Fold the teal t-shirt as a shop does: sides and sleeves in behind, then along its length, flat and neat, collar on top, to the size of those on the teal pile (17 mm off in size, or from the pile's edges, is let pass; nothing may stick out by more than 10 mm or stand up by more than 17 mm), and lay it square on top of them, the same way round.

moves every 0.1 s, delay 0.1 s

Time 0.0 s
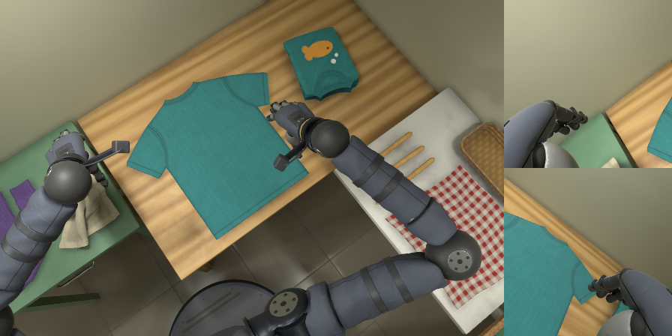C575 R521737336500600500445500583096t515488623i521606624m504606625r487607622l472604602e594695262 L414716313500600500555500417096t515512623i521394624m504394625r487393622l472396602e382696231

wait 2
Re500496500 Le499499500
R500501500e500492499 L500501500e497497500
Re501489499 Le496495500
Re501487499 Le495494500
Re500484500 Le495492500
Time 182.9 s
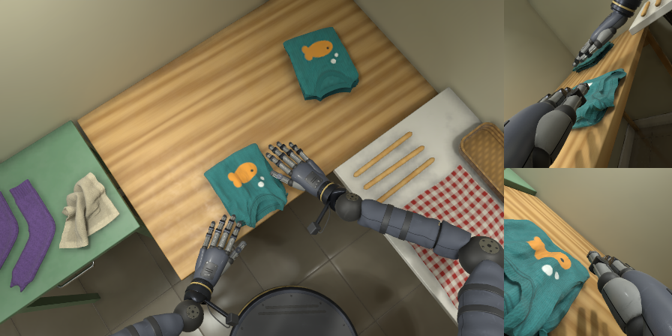C575 R529792323470591529435458563030t556604574i527644597m504653602r482645598l460623585e631737263 L483793270515591539467542416029t556396574i526356597m505347601r483355597l460380588e406717200

R504491491502501502500 L501489513496503502500
R508486485503501503500 L502481520494505503500
R510481481504502504500 L504476525493506503500
R510480479504502504500 L504474528492507503500
R509480480504502504500 L504475528492507504500e501489521
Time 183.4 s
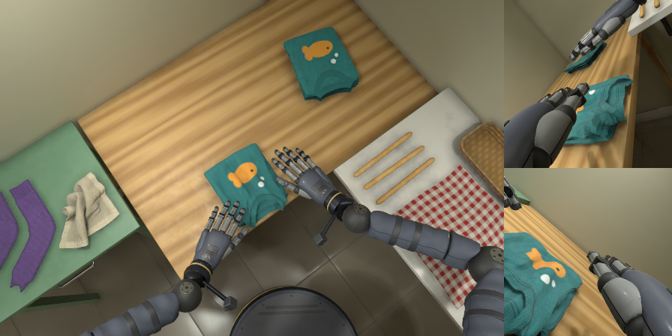C575 R532785316466588535439452563030t556604574i527644597m504653602r482645598l460623585e637740258 L484785279514595530459533415029t556396574i526356597m505347601r483355597l460380588e406714203

R509482482503502503500 L504477525493507504500
R507486485502502503500 L502481520494505503500
R504490490502501502500 L502487513496503501500
R502496495 L501494506498502501500
hold
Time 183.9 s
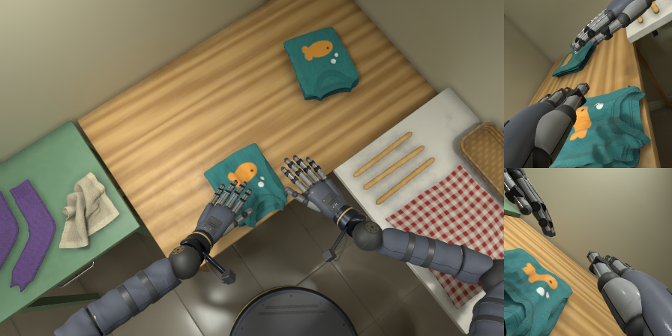C575 R536777309463584540443446562030t556604574i527644597m504653602r482645598l460623585e644743251 L486776289511598518449521416029t556396574i526356597m505347601r483355597l460380588e407710213

hold
R500500500 Ll500497497
Lt507505503i500503504m500501502
Lt521527517i498512512m500510510r501504504
Lt517557535i496527522m499526519r502515514l503504504
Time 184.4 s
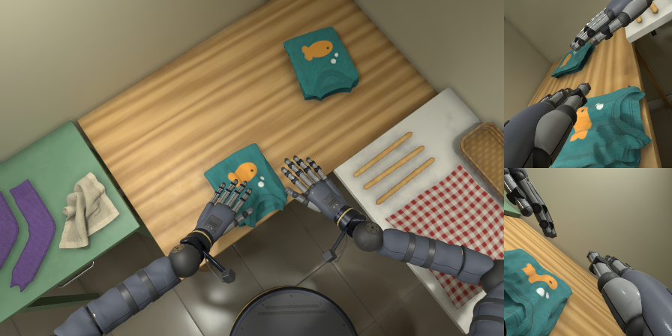C575 R536777309463584540443446562030t556604574i527644597m504653602r482645598l460623585e644743251 L486776289511598518449521417031t560399576i526358599m505348603r483355597l460378586e407710213

Lt488581544i495528520m499531517r504525519l507511511
Lt443589532i497519512m500529512r504529518l509512511
Lt448560515i498514506m500519506l508511509
Lt463532500i499508503m500513503r501513505l505507505
Lt486512497i500505502
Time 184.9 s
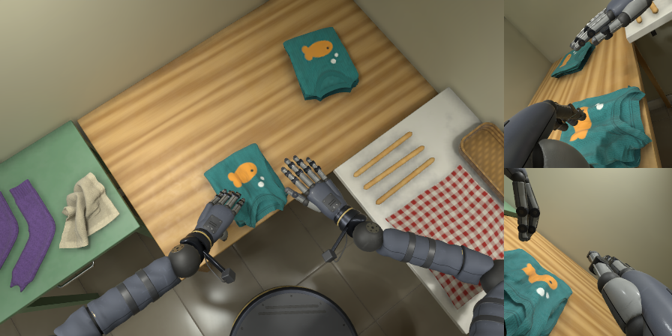C575 R536777309463584540443446562030t556604574i527644597m504653602r482645598l460623585e644743251 L486776289511598518449521417096t525504625i521392623m504388625r487389620l471393600e407710213

Lt493506498m500504500l501501501
Rt503498501i500498502
Rt519481512i498490511m500493507r500498502l500500501 Lt499501500
Rt521452530i496477520m500479516r502489510l502498503
Rt499425544i495469522m500467519r504479517l505493509
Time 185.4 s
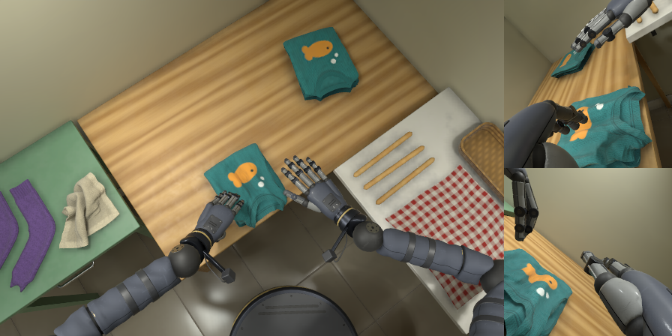C575 R536777309463584540443446562035t568594580i526638604m504649607r482643599l460623585e644743251 L486776289511598518449521417096t515513623i521394624m504394625r487393622l472395602e407710213

Rt456411538i497478514m500466514r504474518l509487513
Rt446430520i498484508m500477508r503481511l509485513
Rt459459504m500486503r502483507
Rt481482497l503494504
Rt491493498
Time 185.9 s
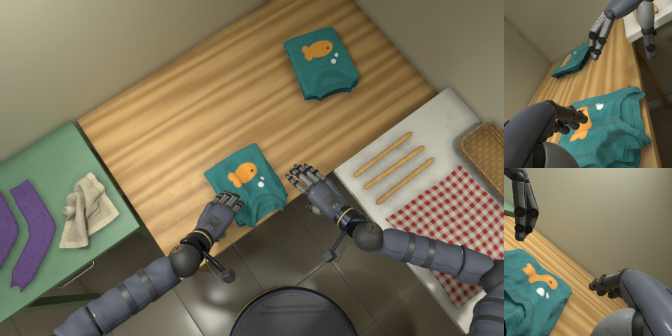C575 R536777309463584540443446562096t523492624i521607624m504608625r487611620l471606601e644743251 L486776289511598518449521417096t515512623i521394624m504394625r487393622l472395602e407710213

Rt494498499r500498501l501499501 L501500502499500500500t500490501i500513501m500509500r500509500l500506503
L503500507498501500500t500487501i500516501m500513500r500512500l500509505
Rt498500500 L506500517497503502500t500486501i500514500m500513500r500511500
L509500527495505503500i500511500m500512500r500511500l500506503
L512501534493508504500i500506500m500511500r500512500l501509503
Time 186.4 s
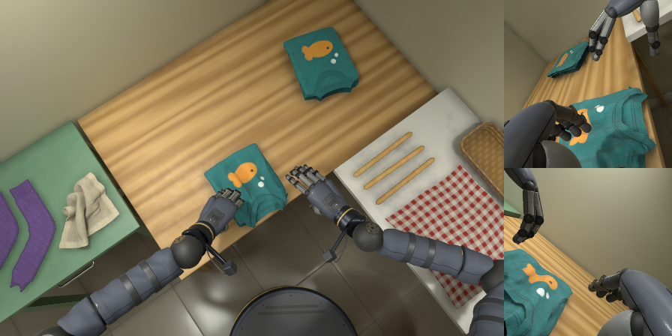C575 R536777309463584540443446562096t515488623i521606624m504606625r488607622l472604602e644743251 L487776294509599514446517417074t515498627i521411625m504408625r487405622l472404607e409710218

L514501537492509505500t500497498i500505500m500505500r500510500l501510502
L514501536492510505500t500496500i500501500r500505500l500504501
L513502533491510505500t500491500i500506500m500503500l500503500e525493542
L511502528491509505500t500497500i500501500m500503500e525493537
L509503522491509505500t500497500i500502500m500501500l500502500
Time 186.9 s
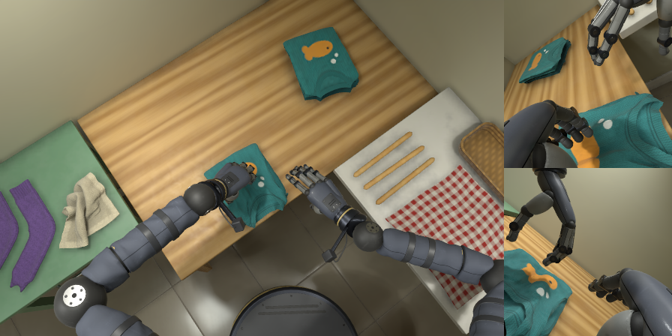C575 R536777309463584540443446562096t515488623i521606624m504606625r488607622l472604602e644743251 L494777312502600497432499427057t515490625i521419625m504416625r488417622l473414609e419708240

L507505516491510504500i500498500m500501500
L505505511492510504500
L503510506494507504500
L501518502497503502500
L500521499
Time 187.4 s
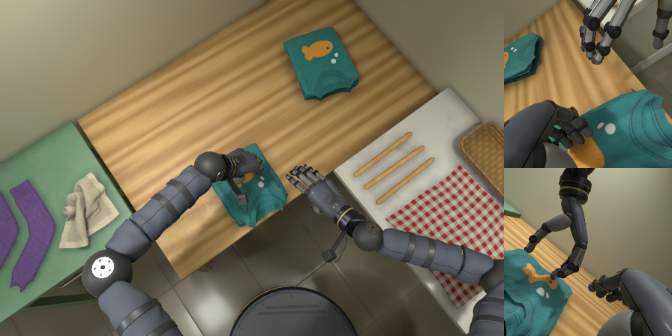C575 R536777309463584540443446562096t515488623i521606624m504606625r488607622l472604602e644743251 L497781318493598483422484439056t515489625i521418625m504418625r488417622l472415609e431709253

L499517499
L500512500
L500509500
L500508500
L500507500
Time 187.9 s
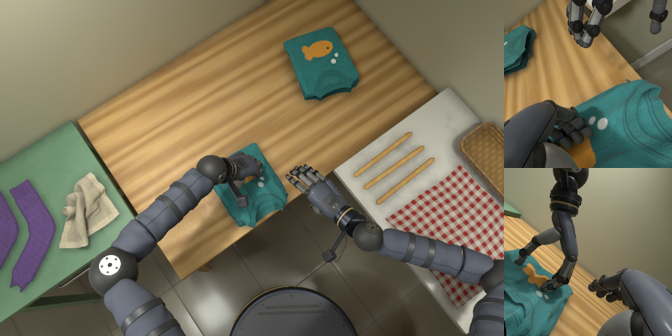C575 R536777309463584540443446562096t515488623i521606624m504606625r488607622l472604602e644743251 L497788318493598483422484439056t515489625i521418625m504418625r488417622l472415609e433713254

L500505500m500499500
L499504500
L499504500
L499504499
L499504499i500498501
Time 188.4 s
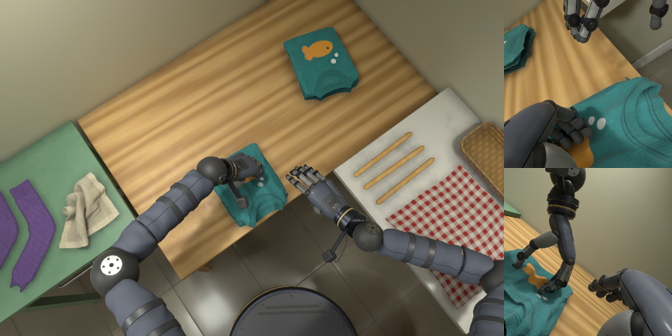C575 R536777309463584540443446561096t515488623i521606624m504606625r488607622l472604602e644743251 L497790318493599484422485439056t515489625i521419625m504418625r488417622l472415609e433715254

hold
Lm500498501
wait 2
Li499497500
Li499497499m499498501
hold
L500504500
L500502500t500505500i500491500m500492501r500494500l500495500
L499499500i500490500m500490500r500493499
L499492500i500491500m500490500r500493499
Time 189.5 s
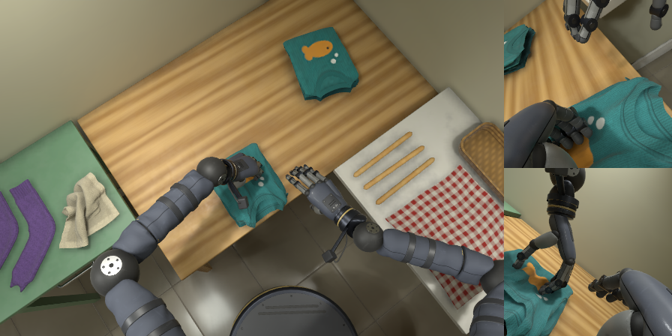C575 R536777309463584540443446561096t515488623i521606624m504606625r488607622l472604602e644743251 L497790318493599484422485439058t515490625i520416625m504417626r488416622l472413609e433715254

L500483500i501495500m500493500r500495500e498488501
L501478500501499500500r500499500
L500479499502497499500i500503500m500502500r500502501
L498484495504494498500i500504500m500505500
L497488493508490497500i500504500
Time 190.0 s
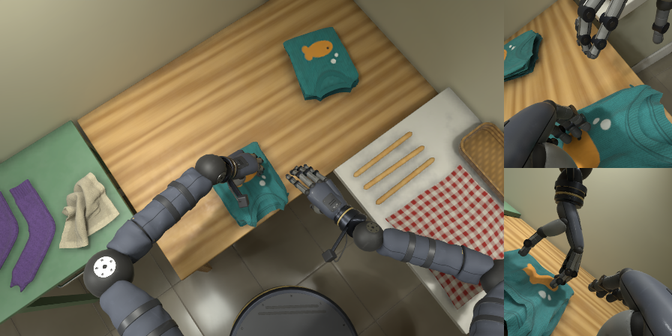C575 R536777309463584540443446562096t515488623i521606624m504606625r488607622l472604602e644743251 L497782318494599485423486437071t515494625i521408625m504407626r488410621l472410609e431710253

L497491489510487496500r500501500
L497493485510486495500
L497494481509486495500
L497496478509487495500
L497497478510487495500
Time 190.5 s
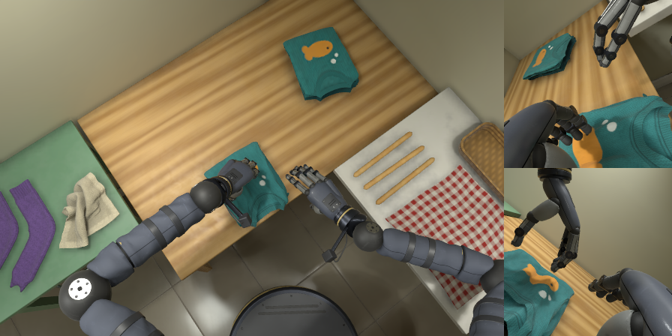C575 R536777309463584540443446562096t515488623i521606624m504606625r488607622l472604602e644743251 L495777312503600501439502421067t515494625i521412625m504412626r488412622l472410609e421708242

L497498477510486495500
L498498477510486495500
L498499478510486496500
L498500479510486497500
L499502479511486497500
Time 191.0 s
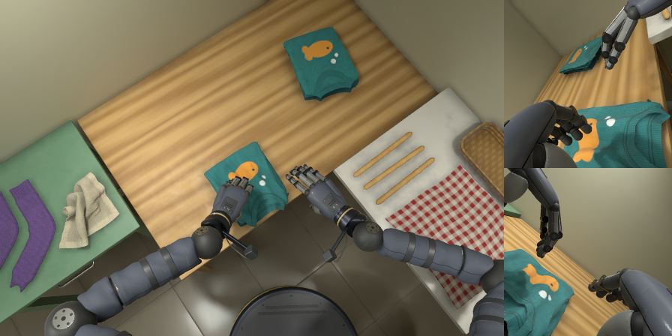C575 R536777309463584540443446562096t515488623i521606624m504606625r488607622l472604602e644743251 L494776301509597521461523411067t515494625i521412625m504412626r488412622l472410609e413716227

L500503478511487498500e499515488
L500504477511487499500
L501504477511486499500
L501506476511486499500
L502506476511487499500
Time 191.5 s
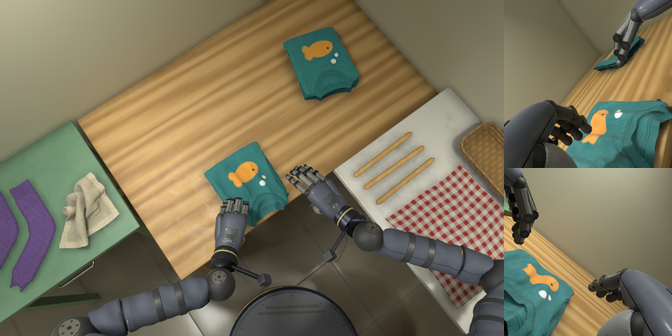C575 R536777309463584540443446562096t515488623i521606624m504606625r488607622l472604602e644743251 L494777288503590544488544411067t515494625i521412625m504412626r488412622l472410609e414728220

L502507478510488499500
L501507481508490499500
L501506484506492499500
L501505488505494500500
L501503492503496500500
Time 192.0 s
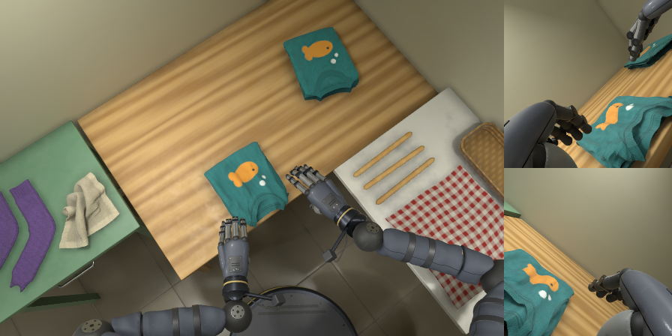C575 R536777309463584540443446562096t515488623i521606624m504606625r488607622l472604602e644743251 L494780279496583556505556417067t515494625i521412625m504412626r488412622l472410609e418738218

L501501496502498500500e503503502
hold
L500501500
hold
hold
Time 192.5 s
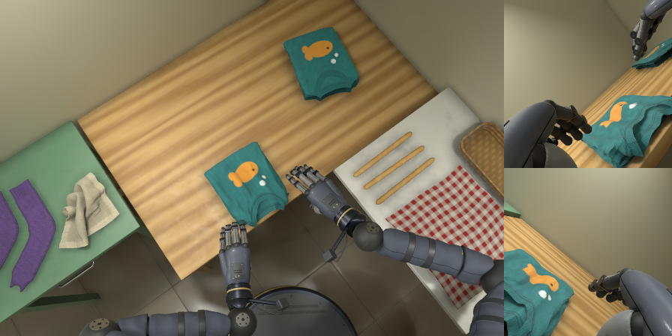C575 R536777309463584540443446562096t515488623i521606624m504606625r488607622l472604602e644743251 L494781276494581559508559420067t515494625i521412625m504412626r488412622l472410609e420741218

Re501492506
Re502481514
Re501474518
R500500500e499472518
Re497470518
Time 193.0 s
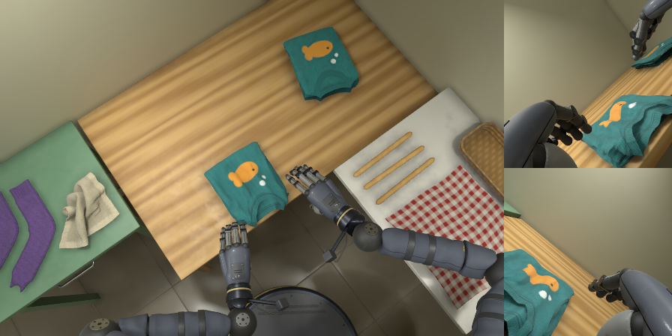C575 R536777309463584540443445561096t515488623i521606624m504606625r488607622l472604602e645736255 L494781276494581559508559420067t515494625i521412625m504412626r488412622l472410609e420741218

Re495470518
Re493469518 L500500500
Re491470517
Re489468517
Re487468516
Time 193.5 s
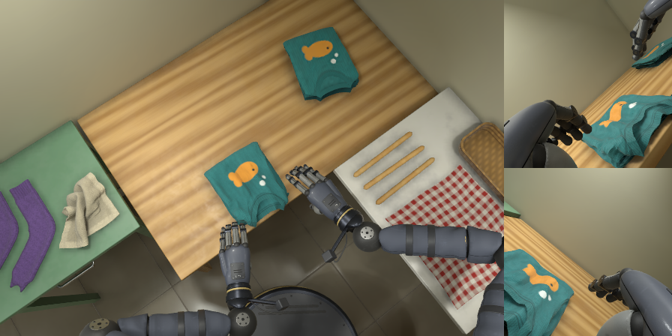C575 R536777309463584540443445561096t515488623i521606624m504606625r488607622l472604602e642721264 L494781277494581559508559420067t515494625i521412625m504412626r488412622l472410609e420741218

Re483467516
Re484471513
hold
Re495493503
hold
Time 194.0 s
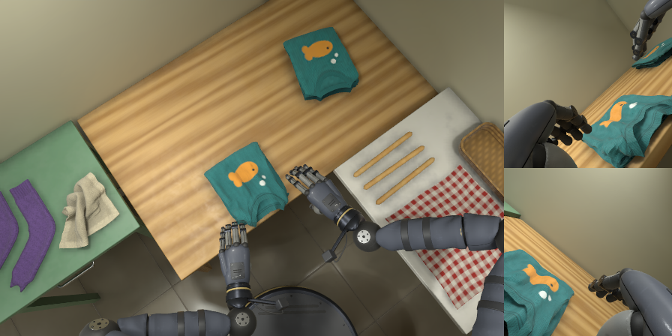C575 R536777309463584540443445561096t515488623i521606624m504606625r488607622l472604602e635707271 L494781277494581559508559420067t515494625i521412625m504412626r488412622l472410609e420741218

hold
hold
R498502498501500501500t500508501i500492501m500492500r500491500l500494503 L502501501t500509500i500491500m500492500r500491500l500492497
R495504495502500502500t500511501i500488501m500488500r500488500l501491504 L504503502501500500500t500510500i500490500m500490500r500490500
R492508492503501503500t500512501i500487501m500488500r500489500l501492504 L507507505503500500500l500493497
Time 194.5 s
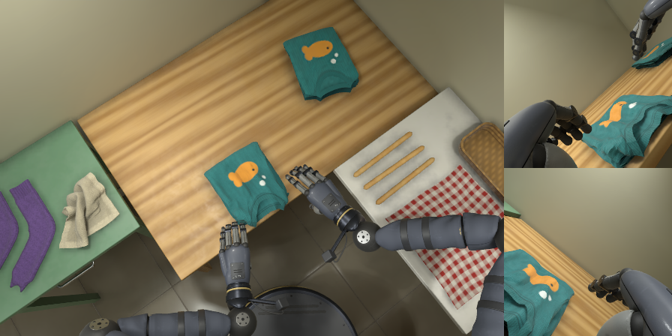C575 R535777309463583541443445561096t515490624i521603625m504604625r488605622l472602603e635707271 L494781277494581559508559420071t515496625i521410625m504410626r488409622l472408608e420741218

R489511490504502504500t500508500i500493500r500494500 L509511507505500501500
R488514489505502505500t500511501i500496501r500494500l500495502 L508513508506500501500
R488515490506502505500t500503500i500499500m499497500r500498500l500499500e490528498 L507514508507500501500
R491517492506502505500t500508500i500497500r500496500l500497501e489527497 L504514507506500500500
R494517495506502505500t501521499i500489500m500494500l500498501e491525496 L501514506505500500500
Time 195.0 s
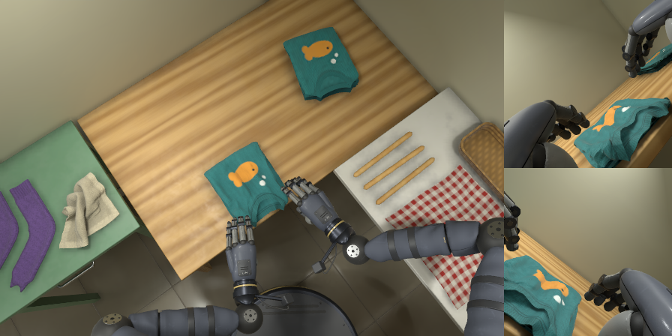C575 R530783304458577548449436558070t515506625i521590626m504592625r488591622l473592608e631719271 L498786281493575566507566425087t515504625i521402625m504402626r488402622l472402605e425747220

R496517499504502503500t500499500i500502500m500499500e492521496 L498515506
R497517503i500502500m500499500e492514498 L496515507
R495516507i500504499 L495514507
R495515508 L495513507
R495511507 L497510505
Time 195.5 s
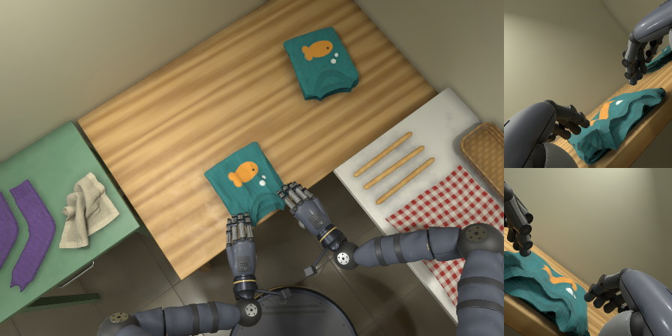C575 R527792305456572553454431556066t515507625i521588626m504589625r488589622l473590609e626729269 L497794284493572569507570428087t515504625i521402625m504402626r488402622l472401605e427749221

R497508505 L498506503
R498507504 L498506502
R498507503 L498508503
R499507501 L499507502
R500506500 L500506501
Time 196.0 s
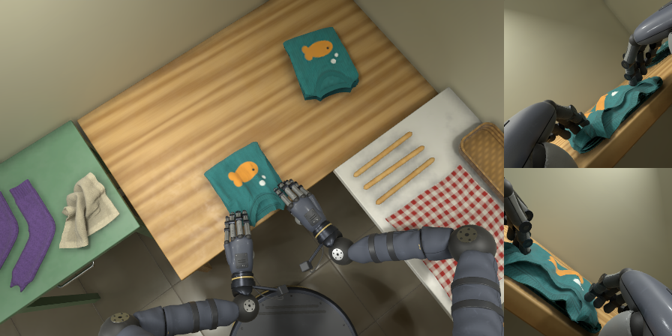C575 R525797307456572553454431555068t515506625i521588625m504589625r488589622l473590609e623732269 L496799286493572569507569428087t515504625i521402625m504402626r488402622l472401605e428750221

R500505500 L500505500
R500504500e497500501 L500504499
hold
Ri500499500
Rm500499500
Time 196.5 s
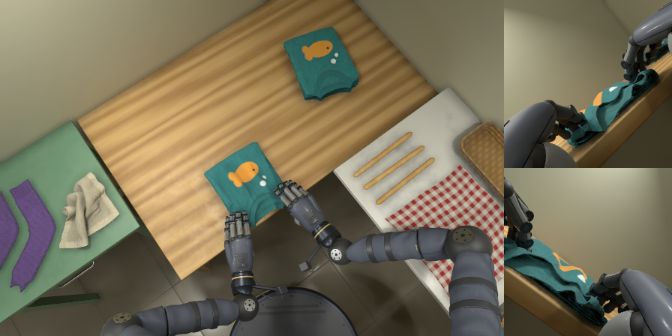C575 R525799307456572553454431555068t515506625i521589625m504589625r488589622l473590609e622733269 L496801287493572569507570428088t515504625i521402625m504401626r488402622l472401605e428751220

Li500501500m500501499
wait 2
Lm501501500
Ri500499501
Li499501501
Lm500502501
hold
Li500501500
Ri501499500m501499500
L500501501
R500501500t500502500m500497500r500498500l500498500 Lt500498500i500503500m500503500r500502500l500502501e501499504
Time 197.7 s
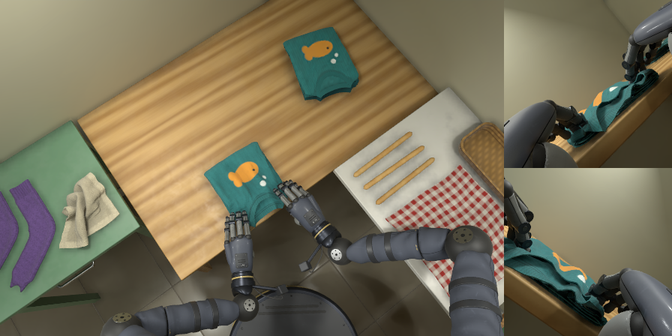C575 R525799307456572553454431555068t515506625i521588626m504588625r488589622l473590609e622733269 L496801286493572569507570428087t515504625i521402626m504403626r488402622l472401605e428751220

Rt500503500i499500500m499499500r500495500l500496500 L501500500t500492501i500503501m500502500r500505500l500504502
R500500499t500513500i499495500m499496500 L501499499t500499500i500502500r500502500l500502501
R501499499t500502500i500497500m500497500r500498500 L502499499t500497500i500502500r500504500l500504502
R501499499t500501500m500495500r500498500l500498500 L502499499t500486501i500508501m500504500r500503500
R501499498i500497500 L502498499t500498500i500504500m500505500r500503500
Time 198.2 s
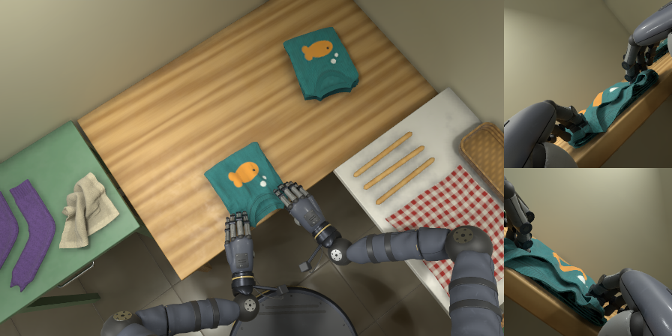C575 R525799307456572553454431555058t515514625i521587626m504585625r488584622l473586609e622733269 L496801286493572569507569428082t515500625i521404626m504403626r488405622l472405607e429751221

R501498498t500502500m500496500r500496500l500497500 L502498499t500500499m500505500r500504500l500503501
R501498498 L502498499t500503499i500502500m500505500
Rt500503500i500497500m500496500r500496500l500497500 L502498499i500504500m500505500r500505500l500504501
R501499499t500503500i500497500 L502498499t500497500m500505500
R501498498t500504500i500494500m500495500r500496500l500496500 L502498499t500497500i500506500m500505500r500505500l500504500
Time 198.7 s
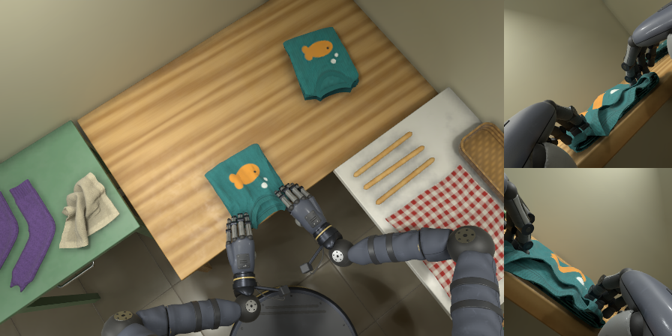C575 R526799306456572553454431556054t515513625i521585626m504581626r488580622l473582609e623733269 L497800286493572569507569428072t515496625i521409626m504410625r488412622l472410609e429751221

R501498498501500501500i500496500 L502498499t500497500i500504500m500505500r500503500
R501499498t500504500i500496500m500495500r500496500l500496500 L502498499t500497500i500504500m500505500r500504500l500504500
R501499499i500495500 L502498499t500497500i500504500m500505500r500503500
R501498499t499504500m500496500r500496500l500496500 L502498499t500497500m500505500r500505500l500504500
R501498499i500494500 Lt500497500i500504500m500505500
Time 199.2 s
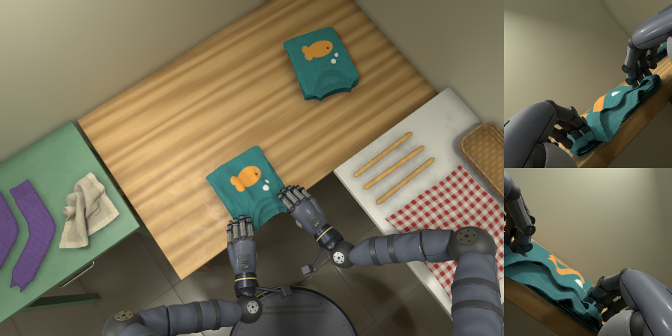C575 R526798305455571554454430555044t516519625i521579626m504575626r488575622l473577609e624733268 L498799285493572569507569428061t515491625i521415626m504416626r488418622l472416609e429751221

R501499498t500504500i500493500m500496500r500496500l500496500 L502498499t500496500i501504500m500505500r500505500l500504500
R501499498i500493499l500498500 L502498499i501504500m500506500r500503500
R501499498t501510498i500494499m500496499r500495500l500495500 L502498499t500496500i500504500m500506500r500504500l500504500
R501498498t500503499r500498500l500498500 L502498499t500496500i500505500m500506500
Rt500508498i500495499m500497499r500495500l500495500 L502498499501500500500t500496500i500505500m500506500r500505500l500505500
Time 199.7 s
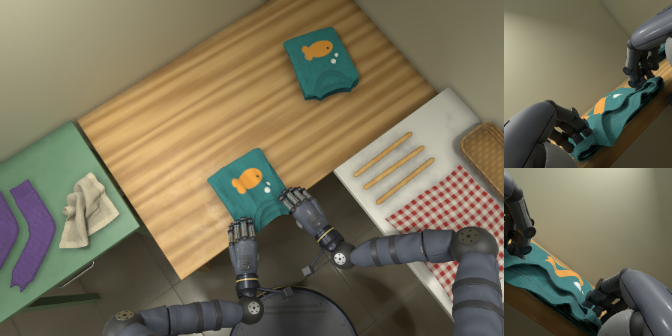C575 R527797304455571554454430555029t516527624i521571625m504570625r488568622l472571609e625733268 L499798285493572569507569428049t515486625i521421626m504423626r488424622l472422609e429752221

R501499499t499499501i500498500m500498500r500498500l500498500 L502499499t500495500i500506500m500505500l500503500
R501499498t500503500i500497500m500499500r500497500l500497500 L501499499t500495500i500506500m500506499r500505500l500504500
R501498498501499501500t501513496i500491498m500496499r500498500l500498500 L501498499t500495500i500506500
R501498498t503529489i500483495m500491497r500497500l500497500 L502498499t500495500i500505500
Rt504531486i499481494m500490497l500497500 Lt500493499i500505499m500503499r500505500l500506500
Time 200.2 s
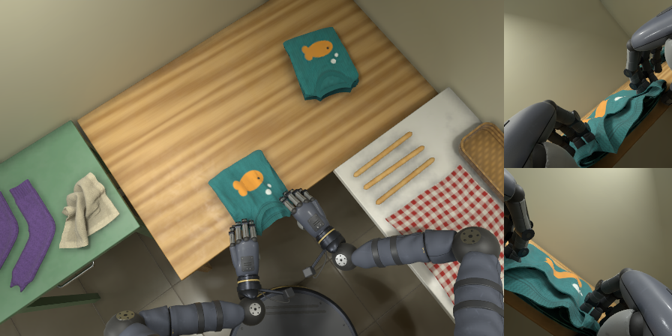C575 R527796304454571554455429554014t516537622i521565624m504566624r488564622l472567609e626733268 L500797284493571570507570429035t515479625i521429626m504429626r488431622l472428609e430752221

Rt502521491i499487496r500497500l500497500 Lt501484496i500510498m500506499r500506500l500507500
Rt501513494i499489497m500495499l500497500 Lt500499500i500501500m500501500r500499500l501499500
Rt501509497i500490498m501496500r500497500l500497500
Rt501504499i500493499m501497500 Li500497500
Rt500500501i500495499m500498500r500497500l500498500 Ll500499500
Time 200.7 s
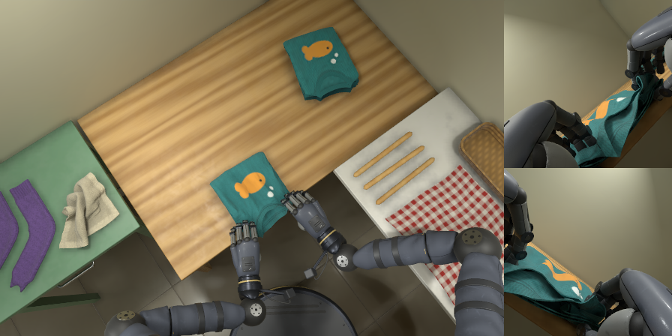C575 R528795303454570554455429554005t516542621i520563625m504562624r488561622l472562609e626732268 L500796284493571570507570429026t516472624i521432626m504431625r488432622l473430609e430752221

Rt499497502i500497500l501498500 Li500499500
Rt499499501
Rr500499500
Rt499500500m500499500r500498500l500499500
Rt500499500l500499500 Lm499501500
Rt500501500i500497499 Lt500494500i500505500m500505500r500506500l500505500
R500500500t500504499m500498500l500499500 L500499500
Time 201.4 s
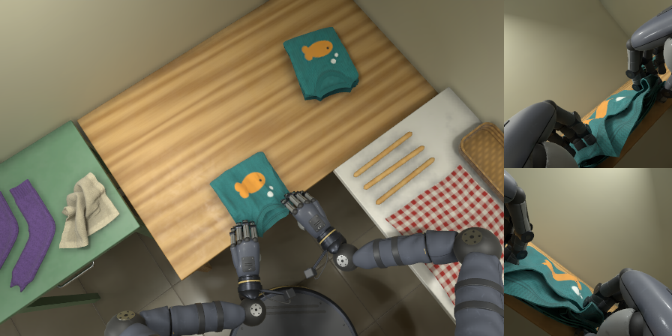C575 R528795303454570554455429554010t515537623i521562625m504561625r488556622l473559609e626732268 L500796284493571570507570429029t515475625i521430625m504431625r488431622l473429609e430752221

R500498499t501505499i500496499 L500498500i500506500m500506500r500506500l500505500
R500498499t500504499i500497499 L500498500t500495500i500506500m500506500r500506500l500505500
R501498499t500504499i500496499m500498499 L501498500t500496500i500506500m500506500r500506500l500505500
R501498499t500505498i500495499l500499500e499496502 L501497500t500495500i500507499m500507499r500506500l500505500
R501498499t501507498m500497499 L501497500t499500500i500508499m500508499r500506499l500505500
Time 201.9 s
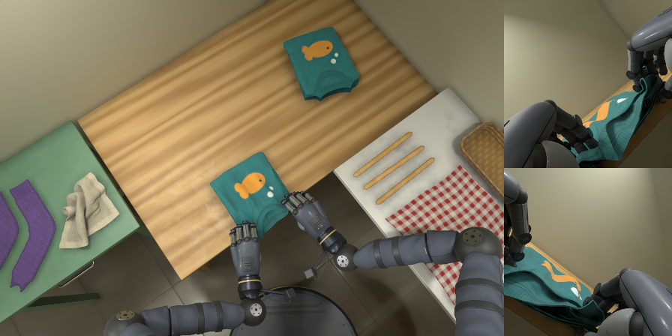C575 R528795303454571554455429554008t515538623i521561625m504560625r488556622l473558609e627732268 L500795284493571570507570429016t516467625i521437626m504436626r488440622l472437609e430752222

Ri500494498 L501498500i500507500m500507499r500506499l500505500
R501499500t501508497r500499500 L501499500i500506499m500507499r500506500l500505500
Rt501509497i499493498m501496499 Li500508499m500507499l500505500
Rt501510497i499492498 Li500508499m500507499r500505500l500505500
Rt501511496 Lm500508499l500506500
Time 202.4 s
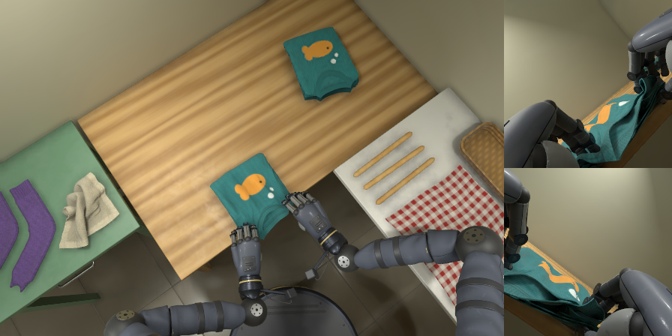C575 R528794303454571554455429554005t516540623i521560625m504559625r488555622l472557609e627731268 L501794284493571570507570429010t515469625i522444626m504444627r488449622l472445609e430752222

Rt501512495i500491497m500495498r499499500l500499500 Lt500495499m501504498
Rt501514495i500490497 Lt501485496i498509497m501506497
Rt501515494i499489496r500499500 L500502499t502476492i498513495m501508495
Rm500494498 Lt502472490i498516493m501510495
Rt502517493i499488495m500493497
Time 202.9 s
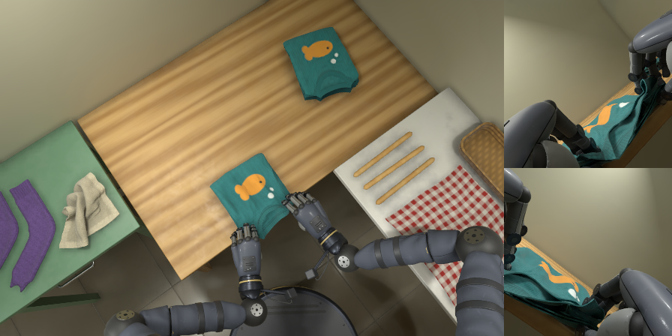C575 R528794303454570554455429554004t516541623i521560626m504559625r487554622l472556609e627731268 L501794284493571570507571429005t515467625i521447627m504446627r488452622l472451609e430752222

Ri500487496
Lt501479492i498516494m500509496
Lt501485495i499513496m500507497
Rt502518492r500499500l500499500 Lt500491498i499510497m500506498
hold
Lt500488496i499511496m500507497
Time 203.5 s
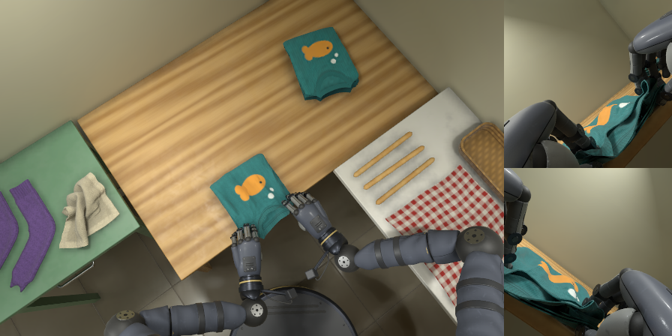C575 R528794303454570554455429554004t516541623i522560626m503559625r488554622l472556609e627731268 L501794284493571570507570429005t516466625i521446627m504446627r488453622l472451609e430752222

Lt501486496i499511496m501508497
Rm501493497 Lt501484495i499512496
R499499500 L499500500t501484495
R499496500 L500498499t501483494i499514495m500508496
R499492501499500499500 L500494500t501482494m500509496
R500489502 L499490500499500499500t501481494i498514495
R499487502498500499500 L498487502498500499500t501480493
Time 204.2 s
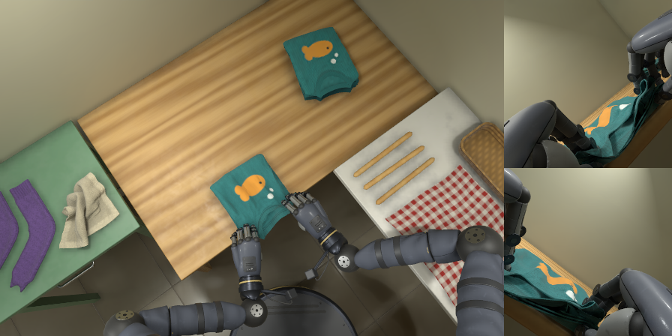C575 R528792303455571554454430554004t516541623i522560626m504559625r488553622l472555609e627730269 L501792284493571570507570429003t516465625i522447626m503447627r488453622l472451609e429751222

R498487503497500498500 L498486504497500499500t501478492i498515494m501509495e494490505
R497489504 L498488504498500498500t502477491i500516494
R497492503499500499500 L497492504498500499500t503476491i500516494
Lt502475490i498517493m501509495
Lt502473490m501510495
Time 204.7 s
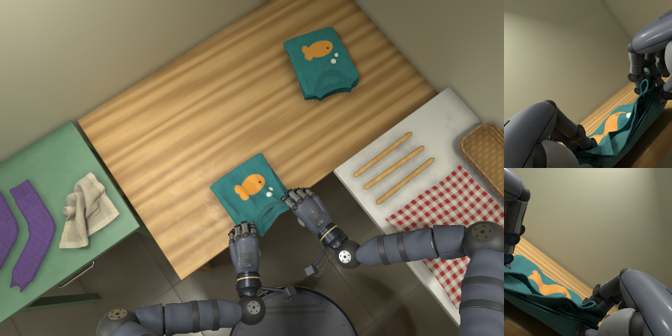C575 R527787304456574552453433557003t516541623i522560626m504559625r488553622l472555609e628725270 L500787286495574567509567426003t516465625i524448626m503448627r488453622l472451609e427747223

R500500500 Li499517493
hold
hold
hold
hold
